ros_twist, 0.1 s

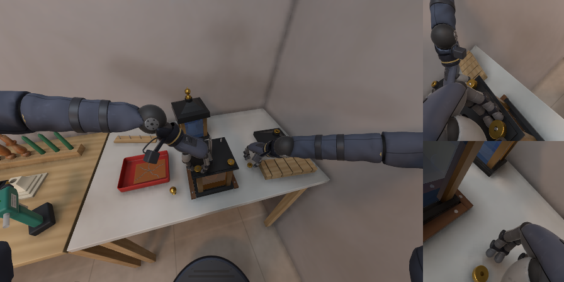R 548 -189 40, 0 0 -100, 89 45 0, 37, tips 15 21 124, 24 73 126, 6 73 125, -10 40 66, -22 39 60. L 415 48 178, 0 0 -100, -3 100 0, 20, tips 14 -29 124, 24 -64 126, 7 -63 126, -10 -42 60, -21 -41 54. Base. Head 0 45. Camera 132 0 590, 71 0 -71, 0 -100 0

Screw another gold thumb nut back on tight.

right_twist: {linear: {x: 0.000, y: 0.000, z: 0.000}, angular: {x: 0.00, y: 0.00, z: 0.00}}
right_gripper: {position: 0.037}
right_thumb: {thumb_x: 0.000, thumb_y: 0.000, thumb_z: 0.000}
right_index: {index_x: 0.000, index_y: 0.000, index_z: 0.000}
right_middle: {middle_x: 0.000, middle_y: 0.000, middle_z: 0.000}
right_ring: {ring_x: 0.000, ring_y: 0.000, ring_z: 0.000}
right_little: {little_x: 0.000, little_y: 0.000, little_z: 0.000}
left_twist: {linear: {x: -0.003, y: -0.001, z: 0.002}, angular: {x: 0.00, y: 0.01, z: -1.85}}
left_gripper: {position: 0.004}
left_thumb: {thumb_x: 0.001, thumb_y: -0.021, thumb_z: -0.005}
left_index: {index_x: -0.004, index_y: 0.013, index_z: 0.001}
left_middle: {middle_x: 0.000, middle_y: 0.012, middle_z: -0.003}
left_ring: {ring_x: 0.001, ring_y: 0.000, ring_z: -0.011}
left_little: {little_x: -0.002, little_y: -0.005, little_z: -0.011}
cmd_vel: {linear: {x: 0.000, y: 0.000}, angular: {z: 0.00}}
head: {pan: 0.00, tilt: 0.00}
